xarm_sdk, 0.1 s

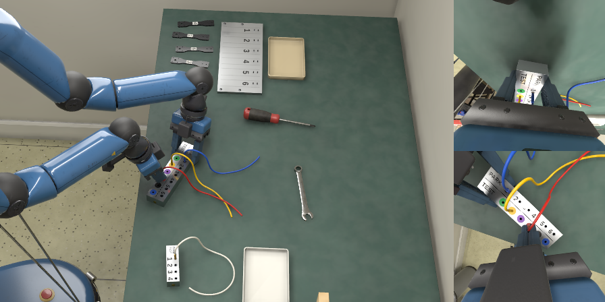R 445 261 44, 27 21 -94, 62 -79 0, 5. L 491 361 18, -10 -35 -93, 97 -26 0, 50. Camera 815 -863 1610, -11 62 -78, 98 19 2
right.set_servo_cartesian([445.4, 261.2, 43.9, 180.0, -20.1, 38.0])
right.set_gripper_position(42)
left.set_servo_cartesian([491.0, 361.1, 18.3, -179.9, 21.3, 74.9])
left.set_gripper_position(450)

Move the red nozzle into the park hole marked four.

right.set_servo_cartesian([446.8, 262.8, 46.6, 180.0, -20.0, 38.1])
right.set_gripper_position(0)
left.set_servo_cartesian([490.3, 360.4, 10.0, -179.9, 21.2, 74.8])
left.set_gripper_position(360)
